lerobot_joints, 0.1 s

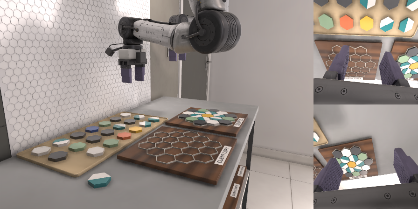R joints 14 57 -64 137 35 -88 71, 230 -230 265, 0 0 -100, 0 -100 0, 94. L joints -27 4 -14 128 -3 -101 9, 211 173 208, 0 0 -100, -9 -100 0, 57. Torso joints 678. Base. Camera -287 837 309, 50 -83 -23, -86 -52 0
{"right_j1.pos": 14.1, "right_j2.pos": 56.6, "right_j3.pos": -64.1, "right_j4.pos": 136.5, "right_j5.pos": 35.0, "right_j6.pos": -87.8, "right_j7.pos": 71.3, "right_grip.pos": 100, "left_j1.pos": -27.4, "left_j2.pos": 4.3, "left_j3.pos": -14.3, "left_j4.pos": 128.4, "left_j5.pos": -2.8, "left_j6.pos": -100.7, "left_j7.pos": 9.1, "left_grip.pos": 61, "t1.pos": 678.2, "forward.pos": 0.0, "left.pos": 0.0, "turn_left.pos": 0.0}

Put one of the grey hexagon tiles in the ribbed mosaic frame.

{"right_j1.pos": 14.2, "right_j2.pos": 56.5, "right_j3.pos": -64.1, "right_j4.pos": 136.5, "right_j5.pos": 35.0, "right_j6.pos": -87.8, "right_j7.pos": 71.3, "right_grip.pos": 100, "left_j1.pos": -27.3, "left_j2.pos": 4.3, "left_j3.pos": -14.2, "left_j4.pos": 128.4, "left_j5.pos": -2.8, "left_j6.pos": -100.8, "left_j7.pos": 9.1, "left_grip.pos": 61, "t1.pos": 678.2, "forward.pos": 0.6, "left.pos": -13.8, "turn_left.pos": 2.0}
